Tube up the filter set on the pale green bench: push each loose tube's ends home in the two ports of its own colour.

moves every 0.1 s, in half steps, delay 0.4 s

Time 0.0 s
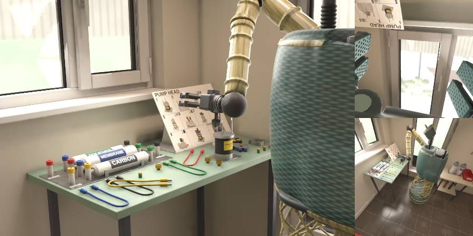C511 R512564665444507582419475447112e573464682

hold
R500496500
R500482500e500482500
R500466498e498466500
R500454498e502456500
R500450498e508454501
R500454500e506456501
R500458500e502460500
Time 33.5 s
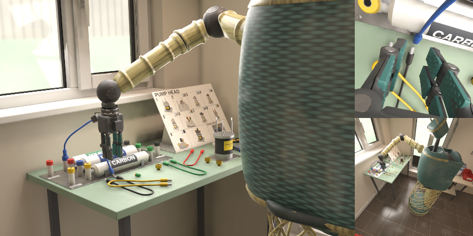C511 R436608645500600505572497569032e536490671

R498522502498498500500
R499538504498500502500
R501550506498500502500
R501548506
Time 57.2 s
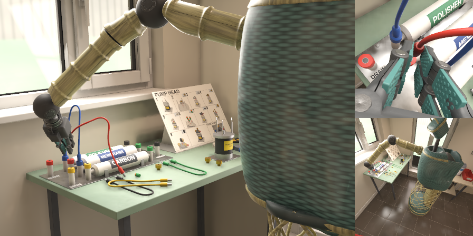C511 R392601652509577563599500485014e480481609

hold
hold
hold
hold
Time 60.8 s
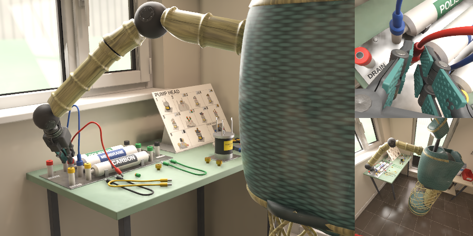C511 R392610652510577563599500484014e478490609

R500526502
R500516502494500499500
R500504500
R500494500498498498500e502490500
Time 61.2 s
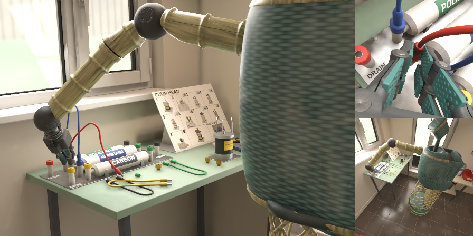C511 R392611652509576564599501485014e477491609

R500492500e499492496
hold
hold
hold
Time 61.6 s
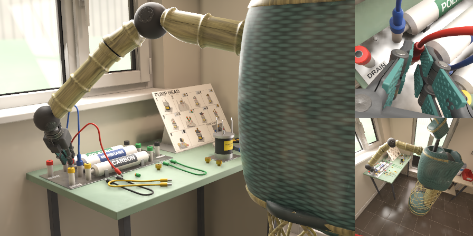C511 R392611652509577563599501485014e478490609

hold
R500492500502500500510
hold
hold
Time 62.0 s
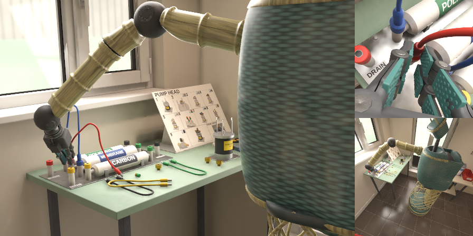C511 R392611652509578562599500485014e478489609

hold
R502502498
R501494492
R499482484
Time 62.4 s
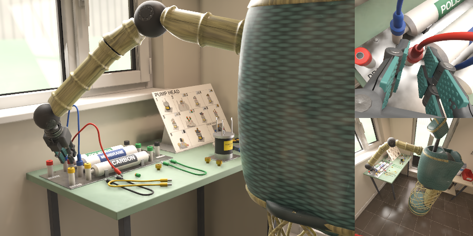C511 R392610652509577563599500485024e478488609

R496468474
R494460466
R495466470
R499476480
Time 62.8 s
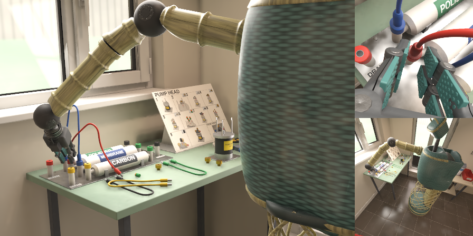C511 R392609651509577563599500485024e478488609

hold
R500498498
hold
hold
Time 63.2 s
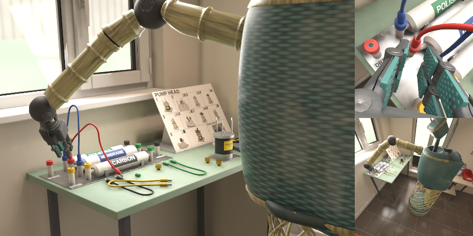C511 R391602645509577563599500486024e479482606

R498486490
R496470476
R492446455
R492424439e507448466
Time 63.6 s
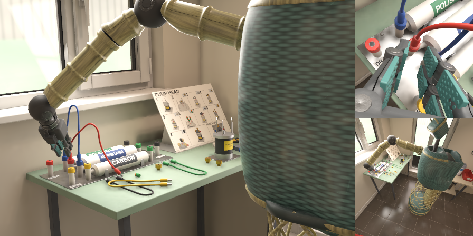C511 R391601644509577563599500485024e479481605

R492412428e509440460
R498416425498500498500e512440462
R533448432494490491500
R569482442489478482508
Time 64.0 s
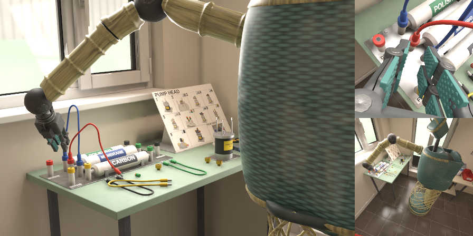C511 R390593637509577563599500486024e479477603

R594506468481462471500
R604516493475448462500
R605526511471442460500e562468591
R603532521471440462500
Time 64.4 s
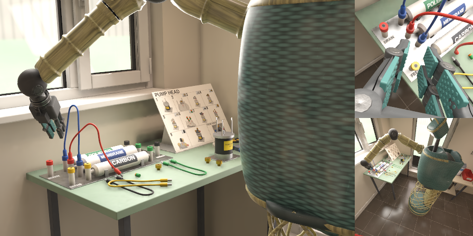C511 R393578621509578561600496491024e483463596

R600536528472436464500
R595540535472436466500
R590544542473436470500
R585548547471434474500e572526605
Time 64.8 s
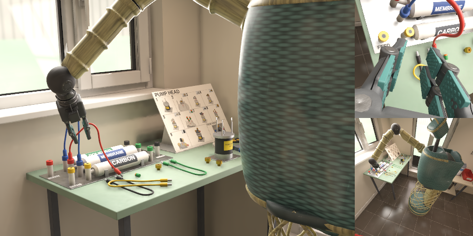C511 R415582620508586550591473532032e494452609

R576554552472432476500
R564558556474434478500
R544566559477440484500
R524568561482450487500
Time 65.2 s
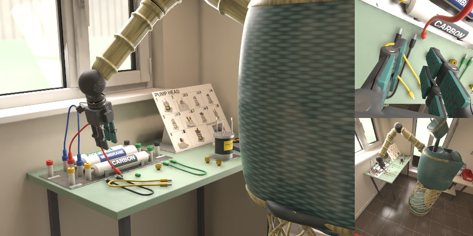C511 R435591627508593536555466576032e509453632

R508554547488470492500
R497534529
R496514511
hold
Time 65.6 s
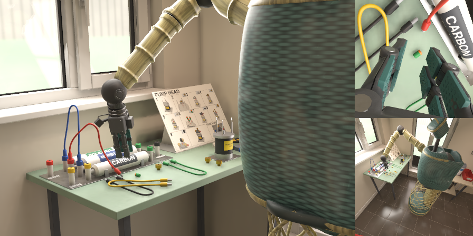C511 R448605640507597522509477597032e524464653

R500498500
hold
R498500500
R496506501
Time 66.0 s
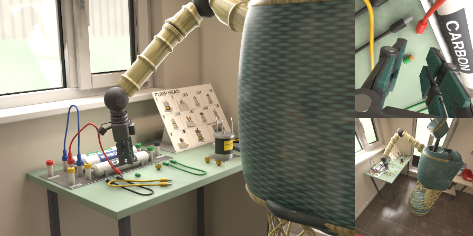C511 R448611646508598520500480598032e526472659

R492514501
R485530505500500502500
R479540508
R481536505502500502500
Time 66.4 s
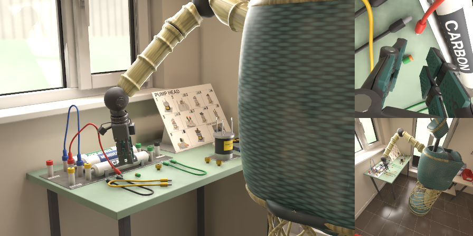C511 R447612646508598520500480598032e526472659

R484524503
R492514499
R496506501
hold
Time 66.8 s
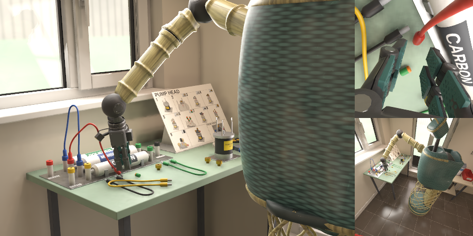C511 R444618648507598520501480598032e523477659

hold
R500500500500500500468
hold
hold
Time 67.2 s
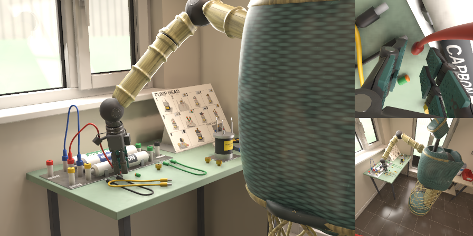C511 R442621648507598521501479598032e520480658

hold
hold
hold
hold
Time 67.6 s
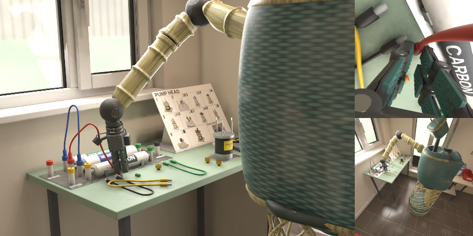C511 R442621648507598521501479598013e520480658

R506492497e501488496
R509480494
R510460488500502502500
R505444483503506504500
R489428473505512507500
R469418463508520511500
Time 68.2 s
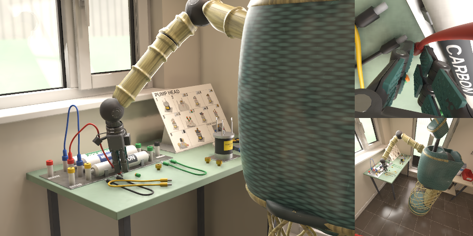C511 R443621648507598521501479598013e520479658

R448422458509526515500
R436434458510530521500
R422448460510534525500e457462440
R412458462511536527500
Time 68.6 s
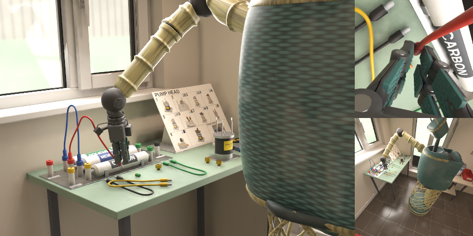C511 R443610644504597522506477597013e523470656

R405468467511536527500
R403474478511536529500
R401486490510538533500
R399496503508538535500
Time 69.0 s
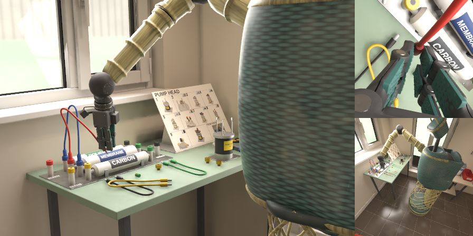C511 R429595636496596529531474591013e517460646

R399506515506536536500
R403512528506534534500
R415522547505528530500
R425528559502520526500e465552488
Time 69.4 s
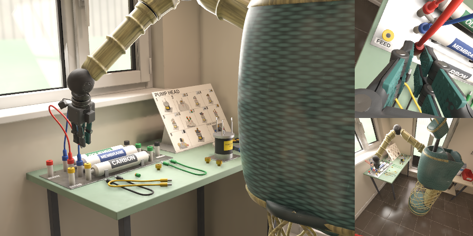C511 R408589631486591539561477576013e505459632

R441536561501514518500
R457538556502510512500
R472532541
R488522524
